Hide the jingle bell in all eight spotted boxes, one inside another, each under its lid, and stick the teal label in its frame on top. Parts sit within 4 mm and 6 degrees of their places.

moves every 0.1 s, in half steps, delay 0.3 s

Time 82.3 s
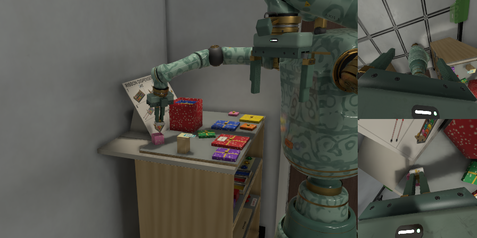C516 R474603584490598519589500546012e541533613 L552540412500600499439501579110e610514381

R498520496
R501512498
hold
hold
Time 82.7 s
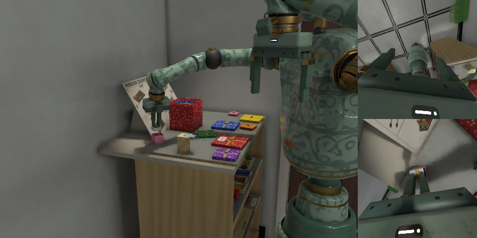C516 R472608578492598520593500538012e537536604 L552540412500600499439501579110e610514381

hold
R505502497
R508506493
R508508493
R505510494
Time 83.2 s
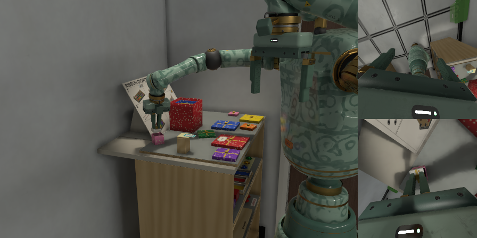C516 R472609578492598519592500538012e537537604 L552540412500600499439501579110e610514381

R502508497
R500508500
R502512501
R502518501
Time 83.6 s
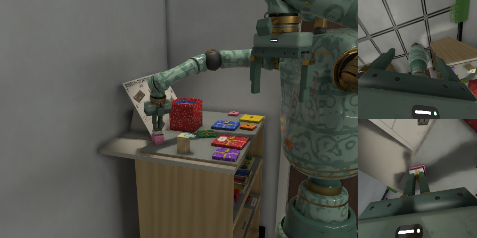C516 R473611576492598519592500538012e537537604 L552540412500600499439501579110e610514381

R500520500
R500522500
R500520500
R502516501
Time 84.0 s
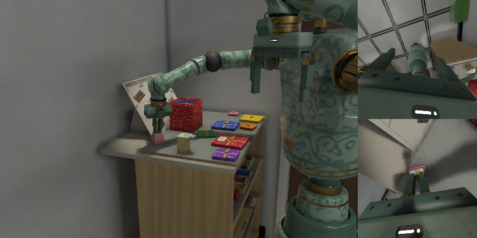C516 R473614577492598519592500538012e537539604 L552540412500600499439501579110e610514381

hold
hold
R500500500
hold
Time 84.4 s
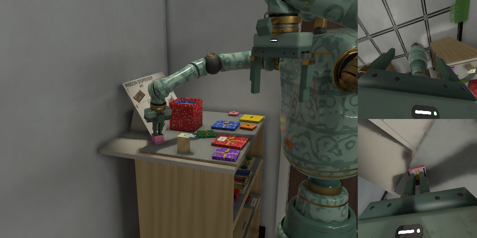C516 R473618577492598519592500538012e537541603 L552540412500600499439501579110e610514381

R500500500500500500510
R500500500500500500504
hold
R500500500498498499500
R501500498494498498500
